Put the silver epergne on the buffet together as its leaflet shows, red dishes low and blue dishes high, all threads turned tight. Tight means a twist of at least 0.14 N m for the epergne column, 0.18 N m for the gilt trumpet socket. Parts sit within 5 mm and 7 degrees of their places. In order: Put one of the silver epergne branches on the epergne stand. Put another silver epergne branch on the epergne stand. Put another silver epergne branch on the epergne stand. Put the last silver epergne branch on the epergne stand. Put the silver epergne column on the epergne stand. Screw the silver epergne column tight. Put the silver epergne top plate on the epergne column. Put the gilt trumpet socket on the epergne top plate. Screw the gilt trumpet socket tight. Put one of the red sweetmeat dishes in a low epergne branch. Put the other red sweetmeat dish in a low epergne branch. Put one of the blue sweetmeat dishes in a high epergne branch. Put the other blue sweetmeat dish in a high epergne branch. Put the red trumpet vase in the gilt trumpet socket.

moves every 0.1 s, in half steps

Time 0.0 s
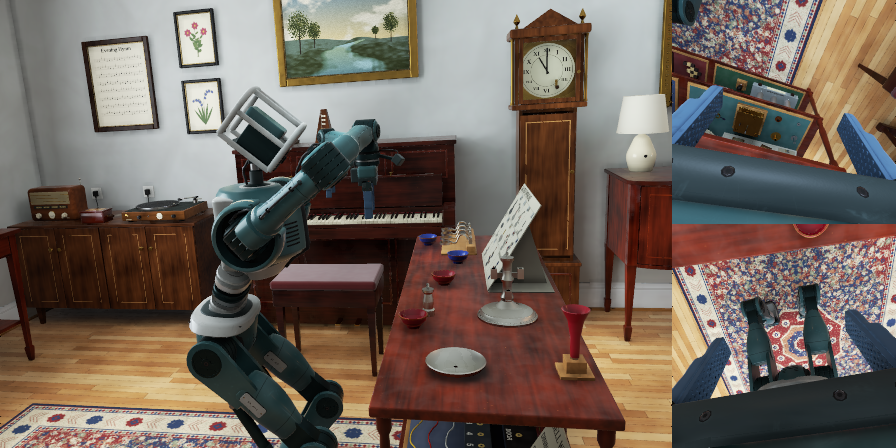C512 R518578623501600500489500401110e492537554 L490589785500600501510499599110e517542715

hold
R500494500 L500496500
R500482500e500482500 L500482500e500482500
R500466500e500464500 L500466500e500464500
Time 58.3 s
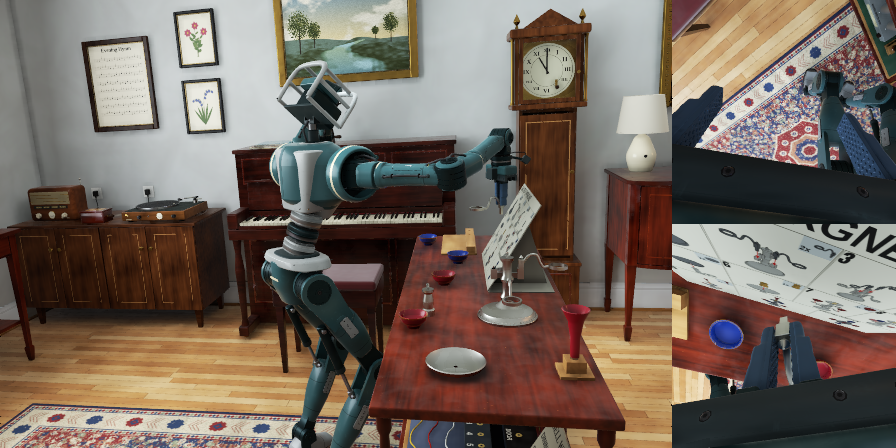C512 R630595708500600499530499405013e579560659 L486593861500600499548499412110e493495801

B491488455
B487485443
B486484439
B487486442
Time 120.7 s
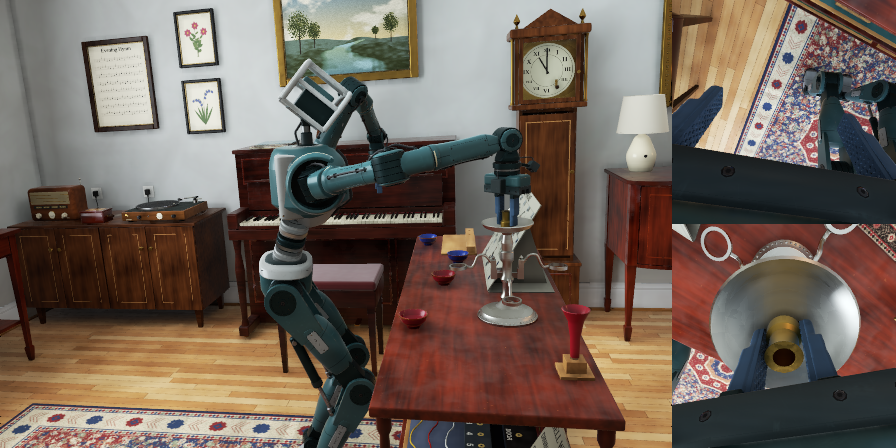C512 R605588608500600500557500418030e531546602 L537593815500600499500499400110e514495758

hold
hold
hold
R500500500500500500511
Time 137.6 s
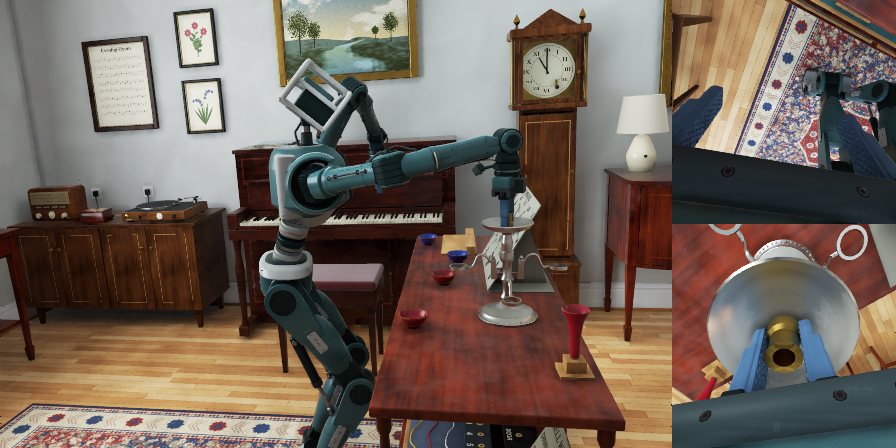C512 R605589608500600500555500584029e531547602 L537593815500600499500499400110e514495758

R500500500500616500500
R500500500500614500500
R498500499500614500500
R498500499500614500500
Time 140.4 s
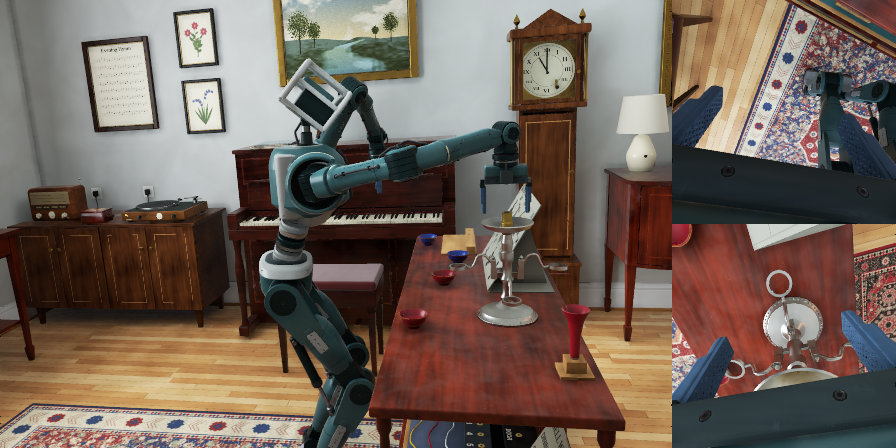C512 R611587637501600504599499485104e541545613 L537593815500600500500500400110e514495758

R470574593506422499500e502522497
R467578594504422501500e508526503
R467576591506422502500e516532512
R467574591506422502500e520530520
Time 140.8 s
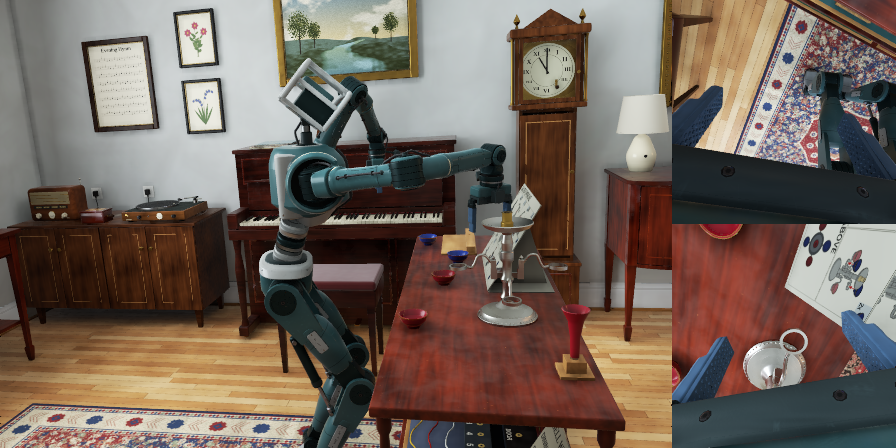C512 R605604657497600507591500541104e543551614 L537593815500600500500500400110e514495758

R464576591506422502500
R457574588503420502500
R448572583503418502500
R432564568505420504500
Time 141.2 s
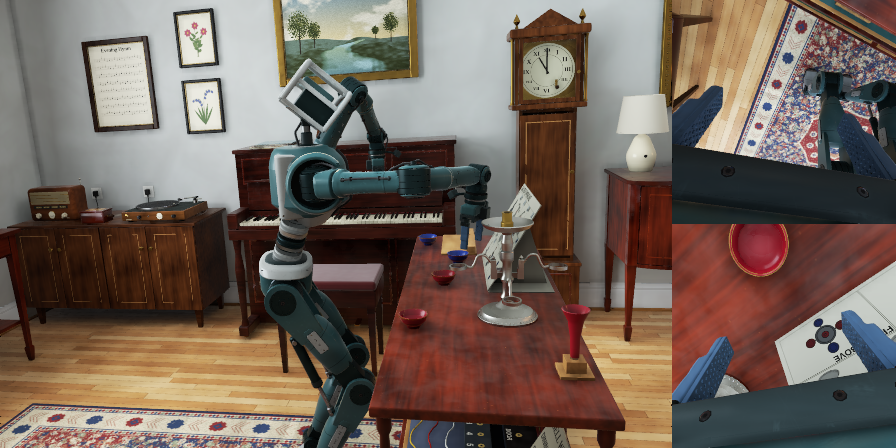C512 R595619676491599506551500586104e547557619 L537593815500600500500500400110e514495758

R420556554504424505500
R425552535502440504500
R439552523500456503500
R461548510502474501500
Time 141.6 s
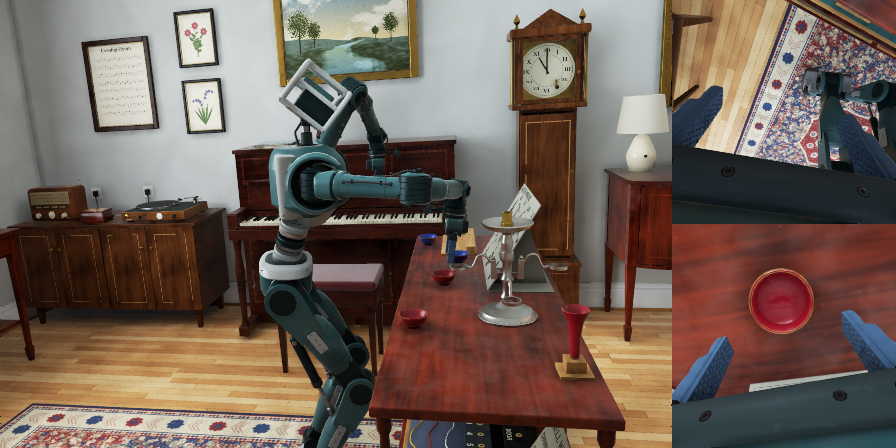C512 R581631683486599502513500599104e548563620 L537593815500600500500500400110e514495758

R484538505500490500500
R496524499500498500500
R500508500
hold
hold
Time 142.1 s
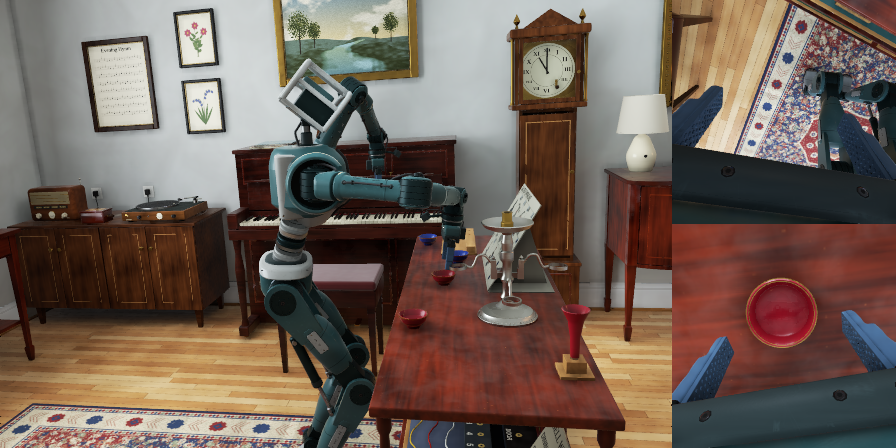C512 R579635683486599502511500599104e548565620 L537593815500600500500500400110e514495758

hold
hold
R502500501
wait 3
R491522498
R484544498
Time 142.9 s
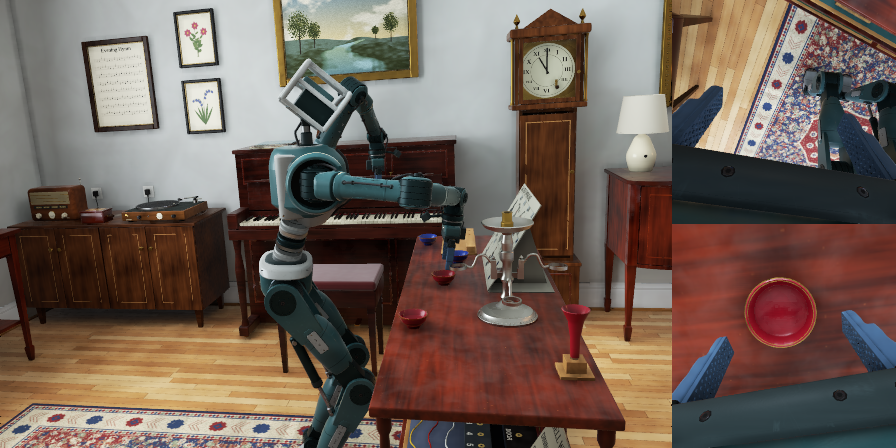C512 R579636684487599502511500599104e548566620 L537593815500600499500499400110e514495758

R484550498
R492542501
R496526502
hold
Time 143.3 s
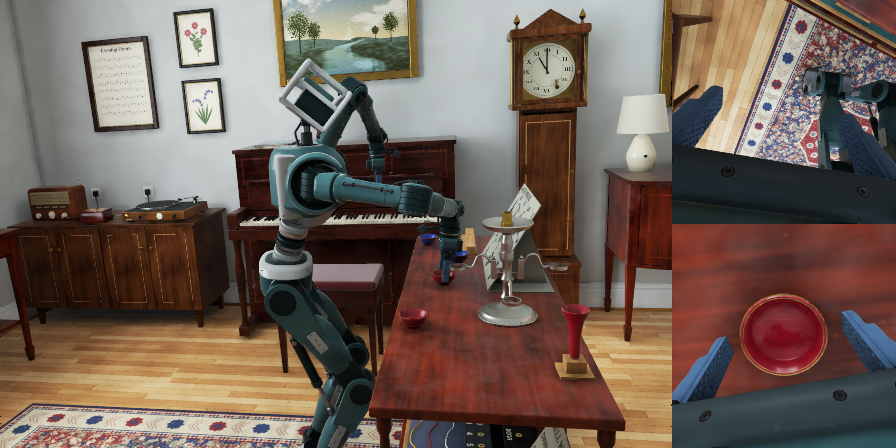C512 R577645683486599502511500599104e548570621 L537593815500600500500500400110e514495758

hold
R498500499500500500463
hold
hold
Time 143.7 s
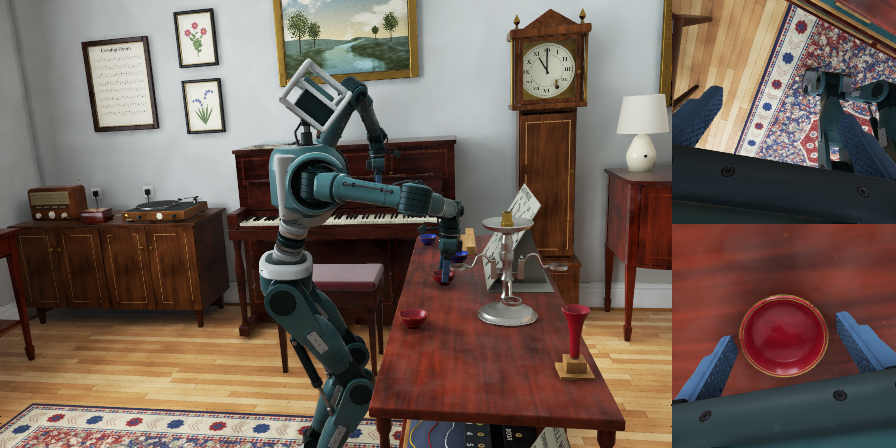C512 R577645683487599502511500599090e547570621 L537593815500600500500500400110e514495758

hold
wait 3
R500498500500500500494
hold
hold
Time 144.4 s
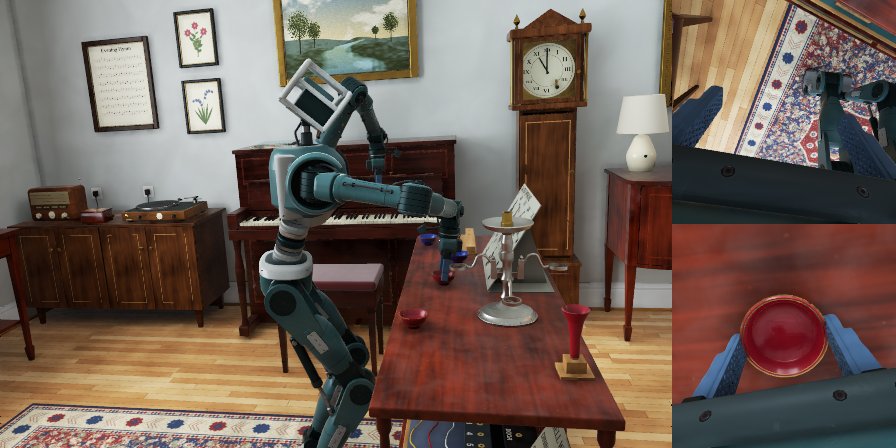C512 R577645683486599502511500599073e547570620 L537593815500600500500500400110e514495758

hold
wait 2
R502480497500496500500
R507460491500490500500
R522448474500470500500
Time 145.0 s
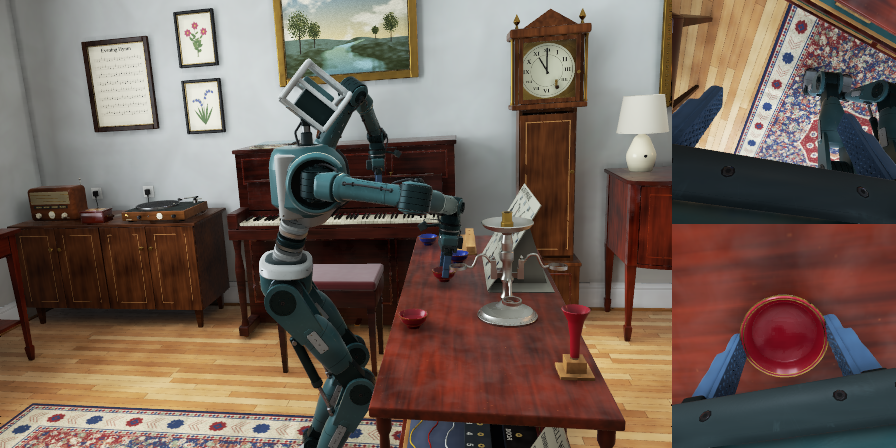C512 R577642683486599501508500600073e547568620 L537593815500600500500500400110e514495758

R537446453500448500500
R553440432500426500500e492462484
R564436418500410500500e493460487
R570434413500402500500
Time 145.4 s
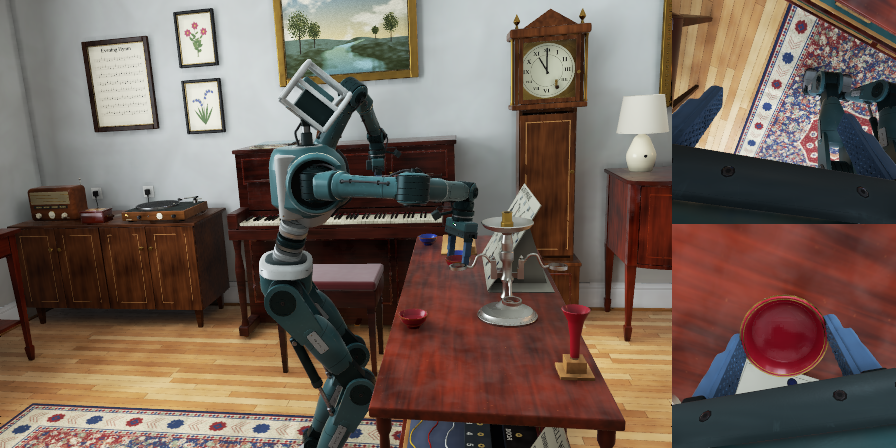C512 R587628669487599495458500591073e546561617 L537593815500600499500499400110e514496758

R570436413500402500500
R569438414498404499500
R563446422500412497500
R548466431500428500500
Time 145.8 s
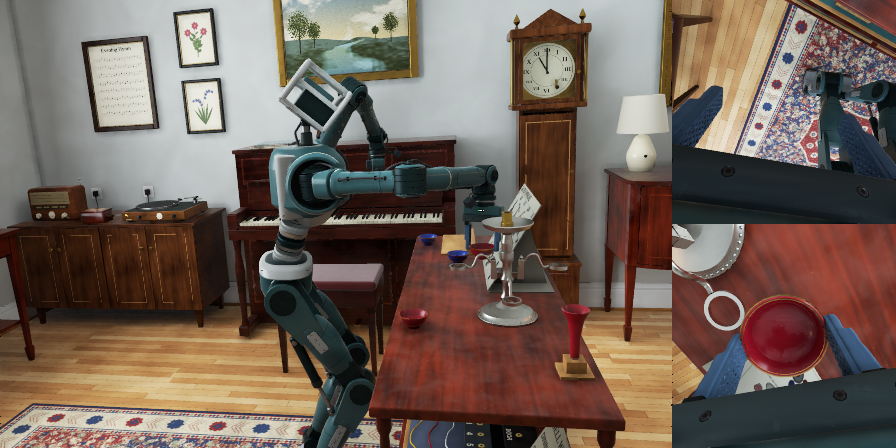C512 R600617653493599488414500550073e544556615 L537593815500600500500500400110e514495758

R531490441500450500500
R516510454500472500500
R505522468500488500500
R499518484
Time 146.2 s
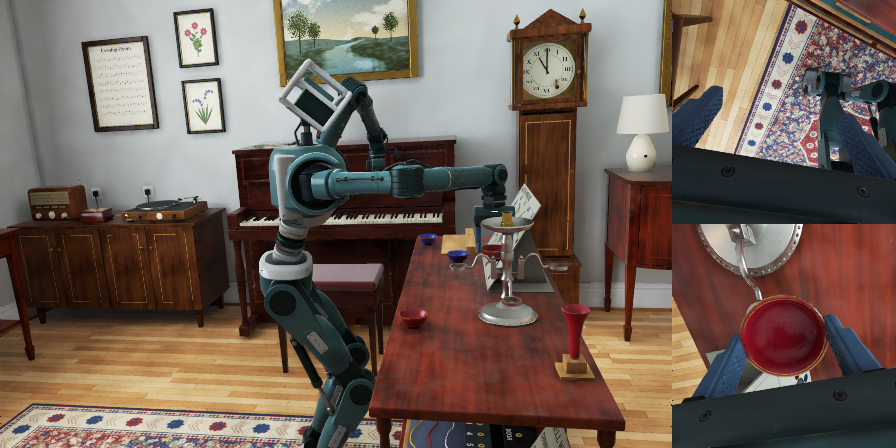C512 R606616641497599487402499520073e542557612 L537593815500600500500500400110e514495758

hold
hold
hold
hold
R514508498497500500500
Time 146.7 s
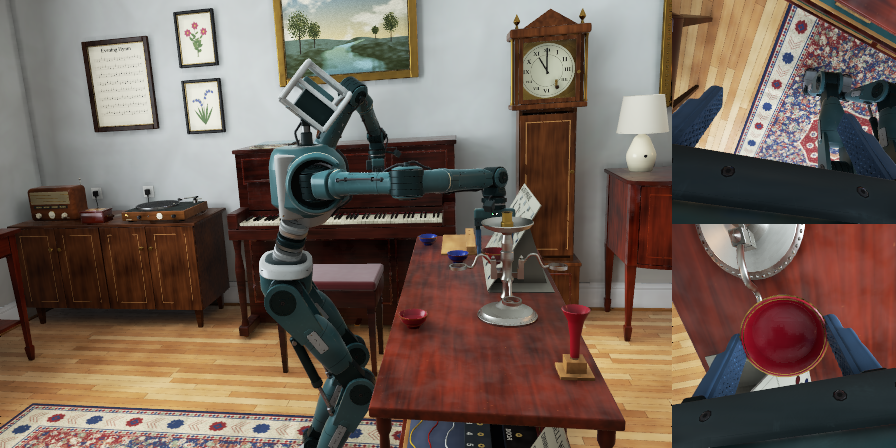C512 R606617640497599487402499520073e542557612 L537593815500600500500500400110e514495758

R525516497494500501500
R528520497493500499500
R524518496493500499500
R512516497
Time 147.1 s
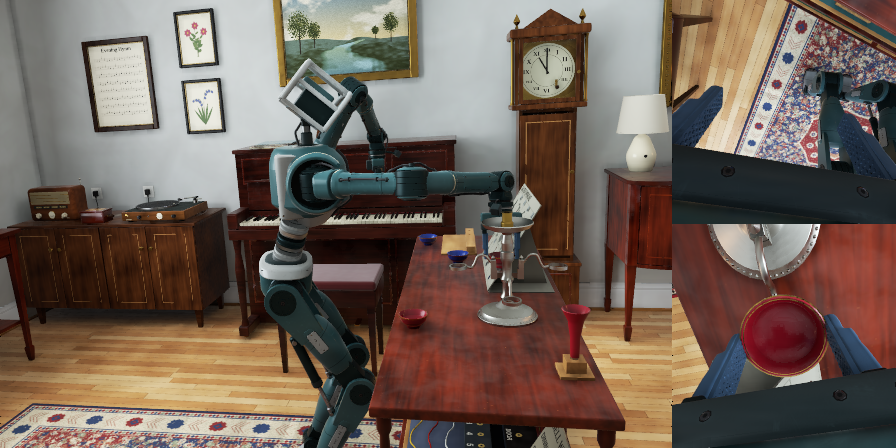C512 R611621639496598482402500520073e546559617 L537593815500600500500500400110e514495758

R504516498
R501516498
R500514500
R500508500
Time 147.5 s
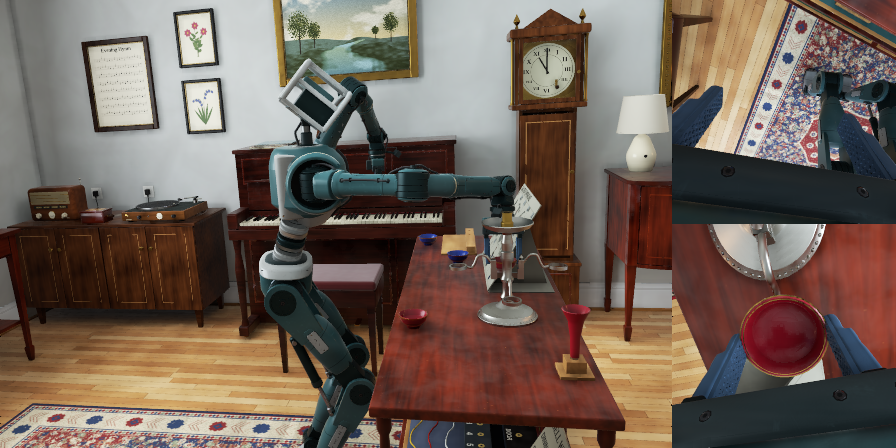C512 R611624639496598482402500520073e546560617 L537593815500600500500500400110e514495758

hold
hold
R500500500500500500517
hold
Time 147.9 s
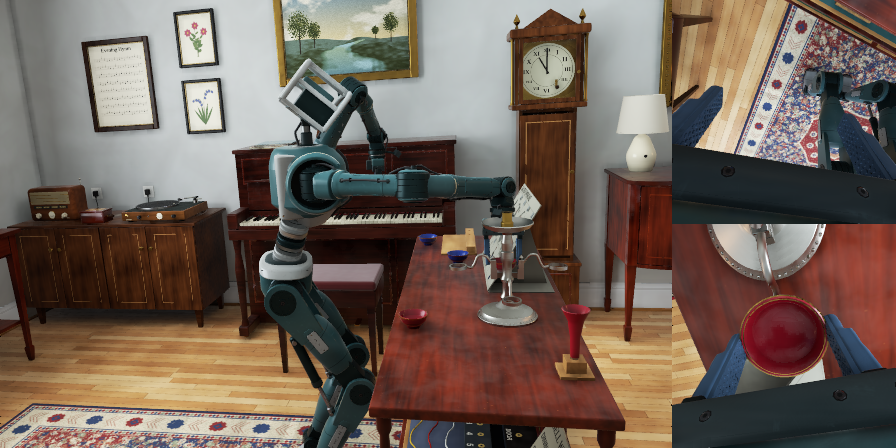C512 R611624639496598482402500520077e546560618 L537593815500600500500500400110e514495758

hold
hold
R499490502
R501470506
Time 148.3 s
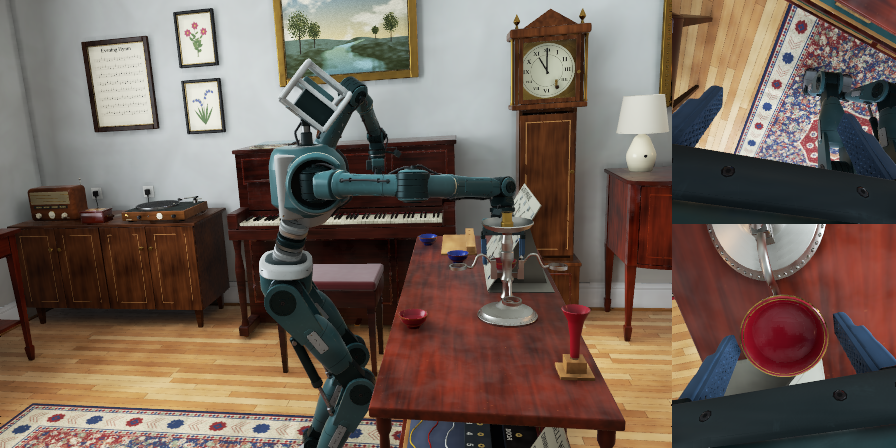C512 R611624639496598481402500520090e546560617 L537593815500600500500500400110e514495758

R490452510500506500514
R472444513499516502500
R452442516499528502500e485466481
R440444519497536500500
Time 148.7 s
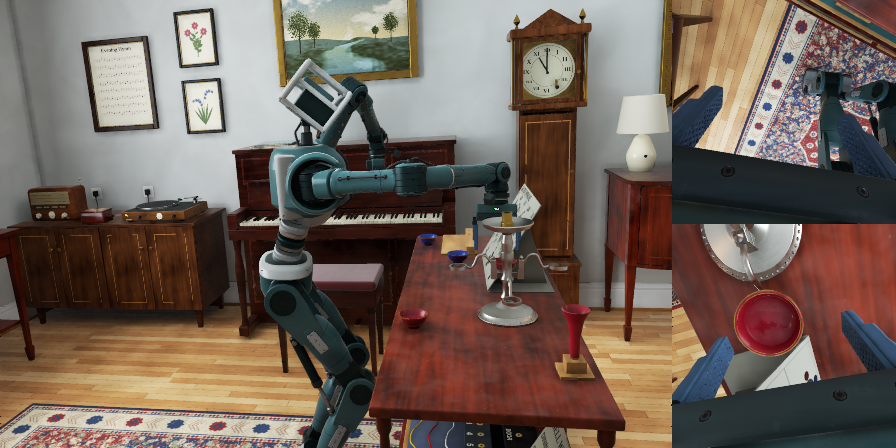C512 R607614641495598482404500528103e544554615 L537593815500600500500500400110e514495758

R431448514496540502500
R424452504495544504500
R421464487496544505500
R421482469498544503500
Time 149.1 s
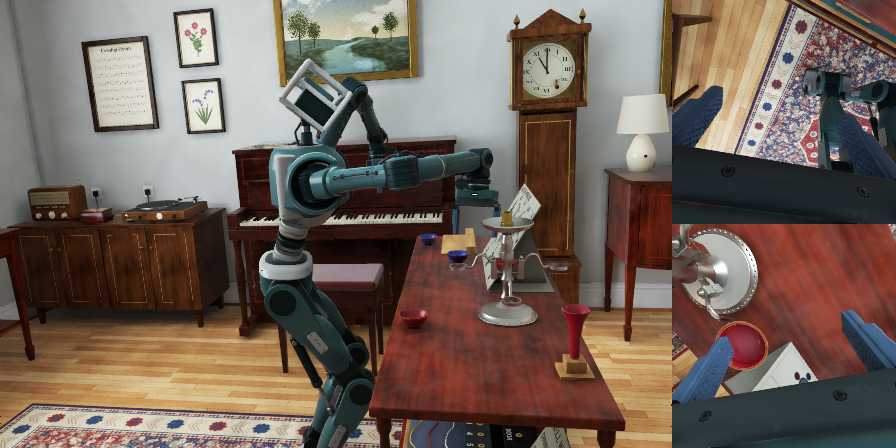C512 R590603643487597482419501559104e538550608 L537593815500600499500499400110e514495758

R422494454498542503500
R424498448498542506500
R425500447498542506500
R424500448498542503500
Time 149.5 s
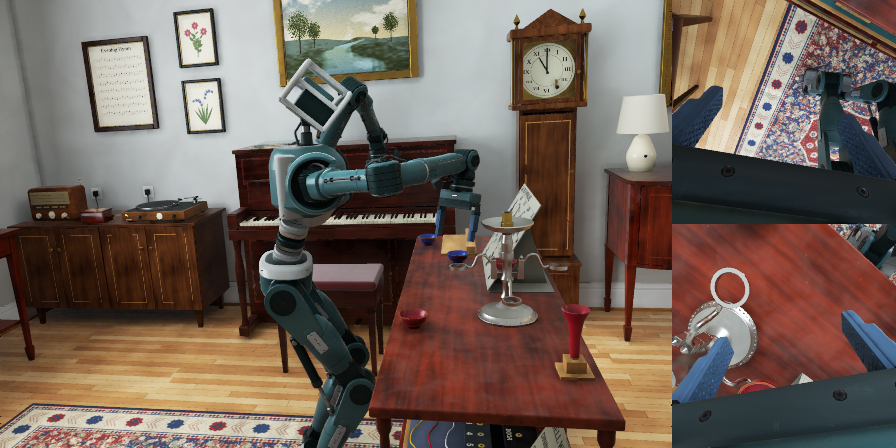C512 R576602634481597485438500578104e525552596 L537593815500600499500499400110e514495758

R424500448498540503500
R425498449499540504500
R428500449498540506500
R431504449498542506500
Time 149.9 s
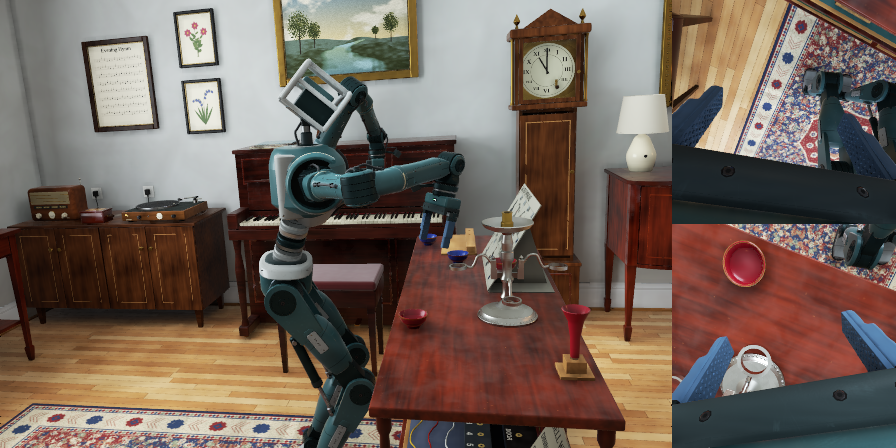C512 R557602622474596491468500595104e508555587 L537593815500600499500499400110e514495758

R439520448499542504500
R459540448499542504500
R478556450501542506500
R491568450501544506500
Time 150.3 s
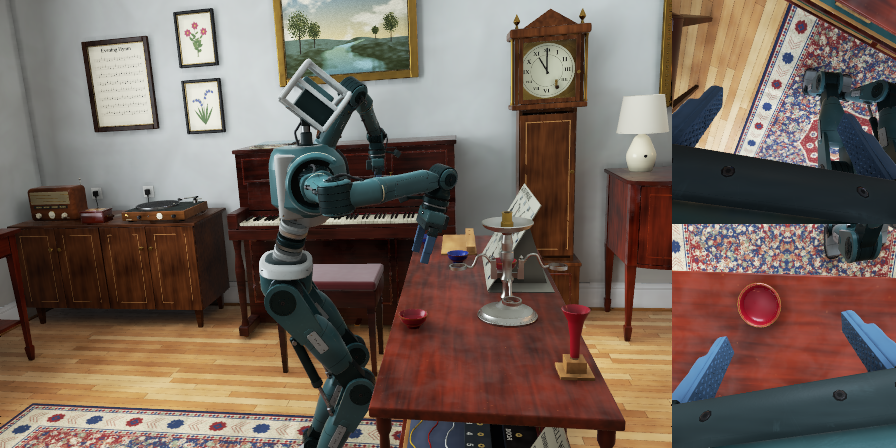C512 R548609611469595500499499600104e495560584 L537593815500600499500499400110e514495758

R498572450499542504500
R498574450499540504500
R498572458500534503500
R496570469500526500500
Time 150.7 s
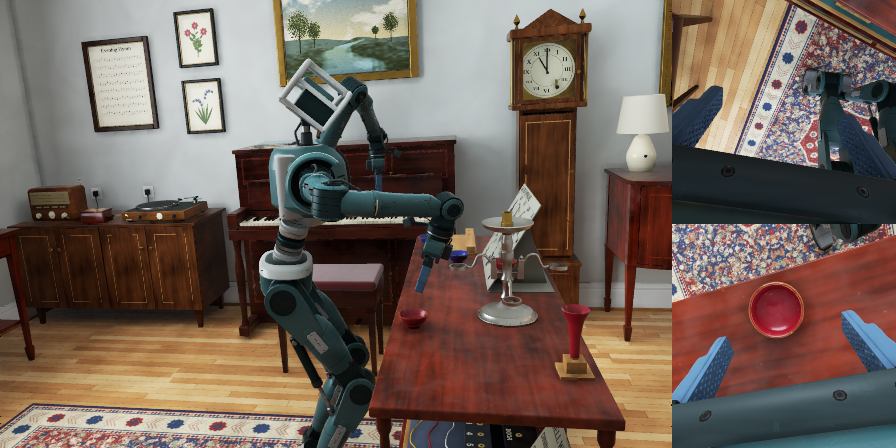C512 R547625601467594510528500596104e492562583 L537593815500600499500499400110e514495758

R495560484500516500500
R495548494500508500500
R496530499
R497514500
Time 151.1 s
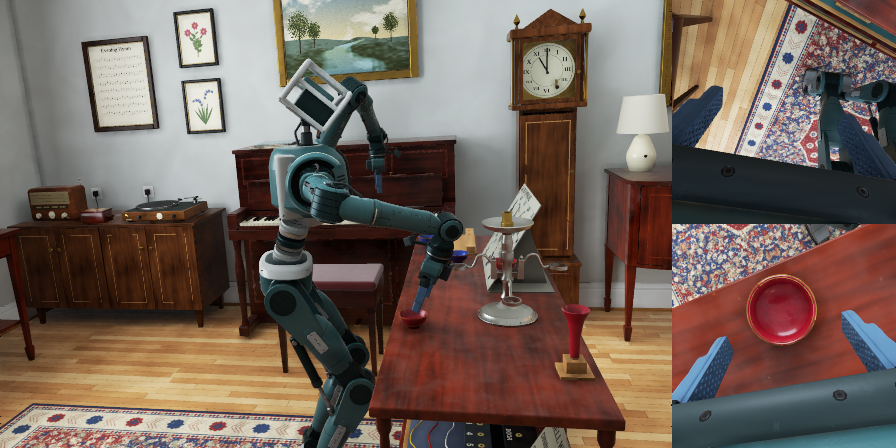C512 R546635599468594513536500593104e492562583 L537593815500600500500500400110e514495758

hold
hold
R486518505
R473538509
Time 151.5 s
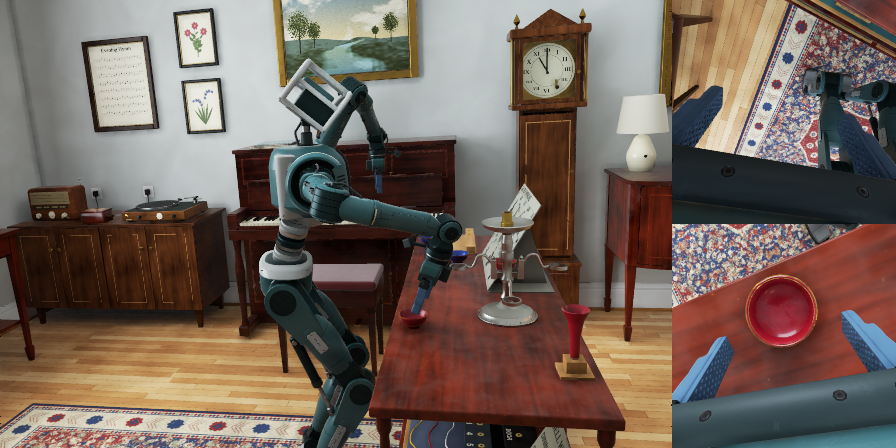C512 R545637599468594512536500593104e491563583 L537593815500600500500500400110e514495758

R470546509
R479540507
R489524504
hold
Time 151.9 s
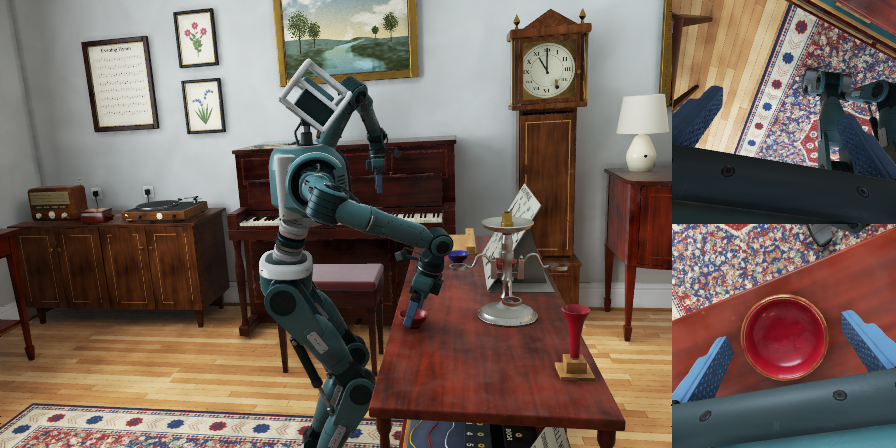C512 R540645601468594512536500593104e490563583 L537593815500600500500500400110e514495758

hold
R500500500500502500463
hold
R500500500500500500500
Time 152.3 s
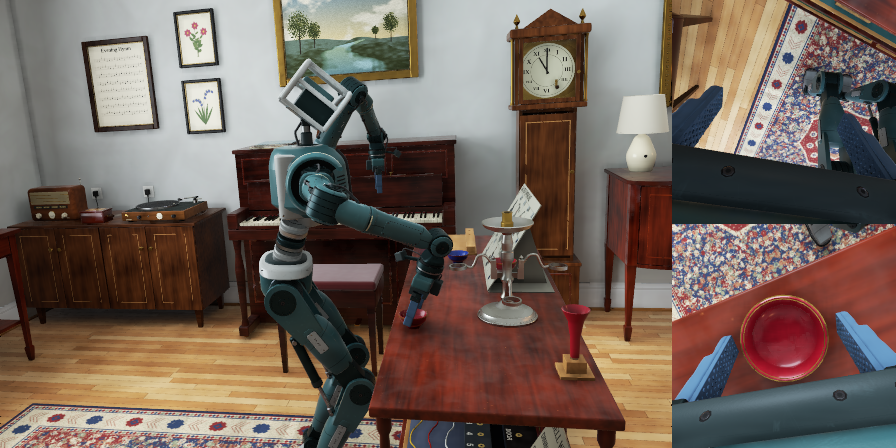C512 R540645601468594513536500593094e490563583 L537593815500600500500500400110e514495758

hold
hold
hold
hold
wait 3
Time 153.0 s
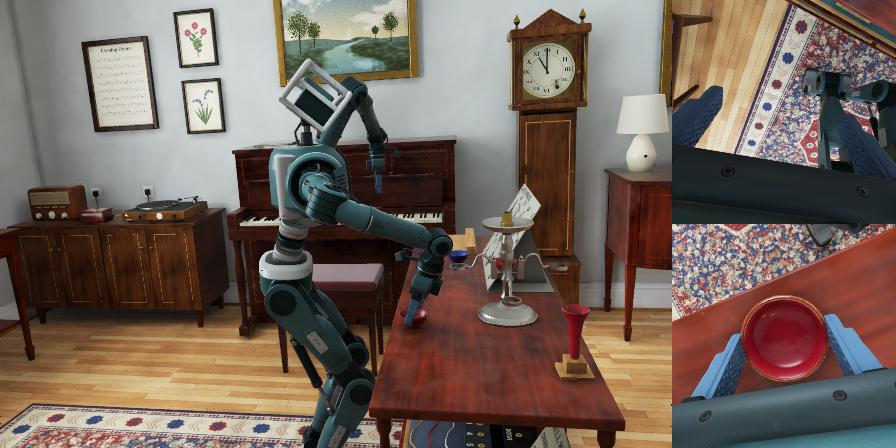C512 R540645601468594512536500593074e490563583 L537593815500600500500500400110e514495758

R504480498500504500500
R511460496500510500500
R533450487500530500500
R557452476500554500500
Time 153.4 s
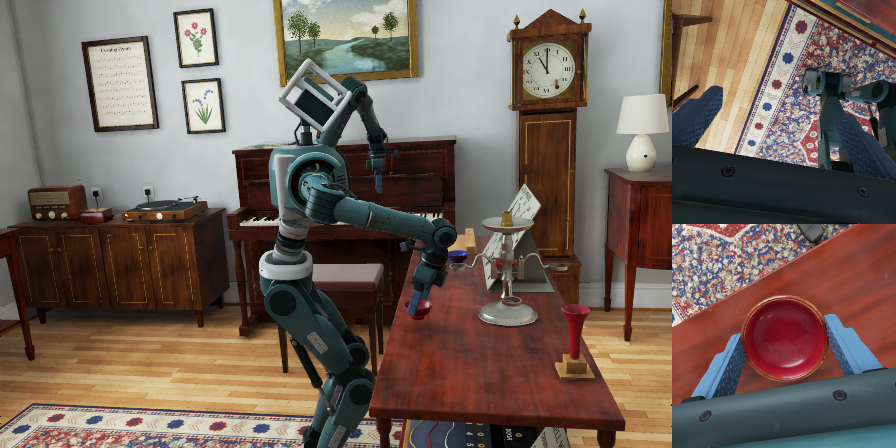C512 R545637599471594517550500586074e489563583 L537593815500600499500499400110e514495758

R585450465500578500500
R602448457499596502500e549490508
R612446453500604500500e555486510 Le500498500
R614448452500604500500
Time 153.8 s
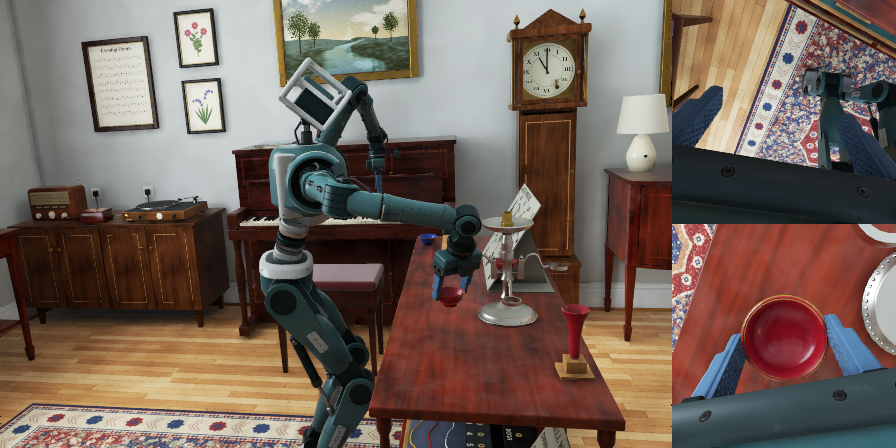C512 R566626589489594533594500534074e499561584 L537593815500600499500499400110e515495758

R616446449498606499500
R612448448500604500500
R605452450500598500500
R596458455499588502500
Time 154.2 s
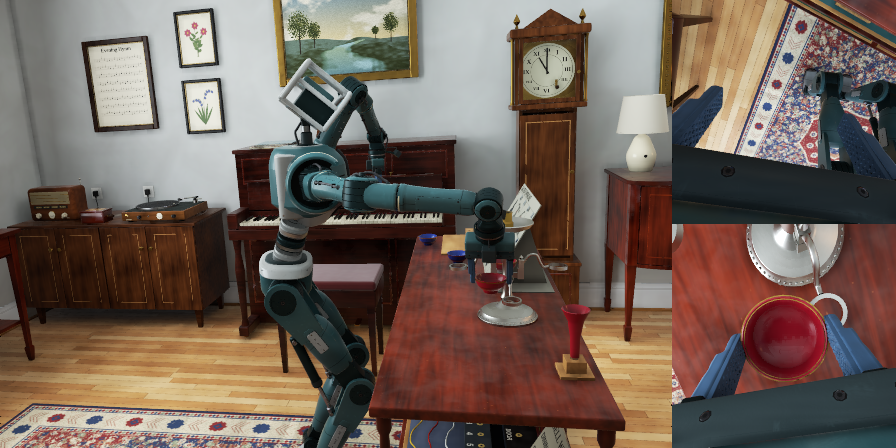C512 R586616579511594533595500468074e511559588 L537593815500600500500500400110e514495758

R575478472497568500500
R556498490498548499500
R533516506498528499500
R516524515500512500500
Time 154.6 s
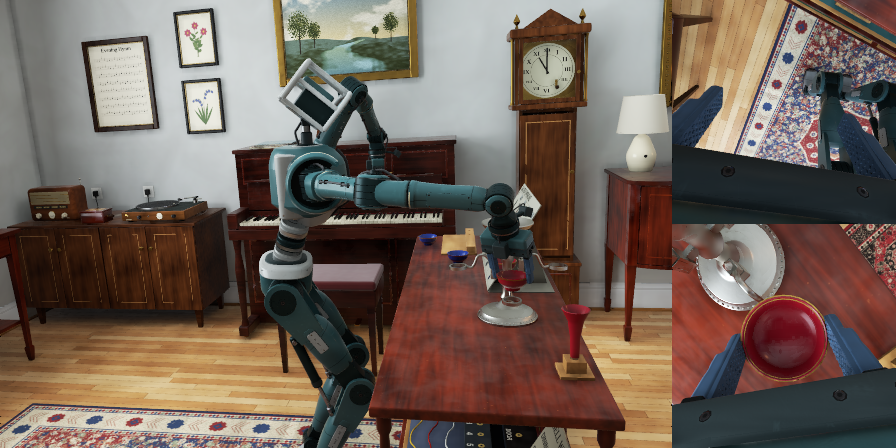C512 R599615577523594526575500434074e518558592 L537593815500600500500500400110e514495758

R506518512
hold
R499500502
hold
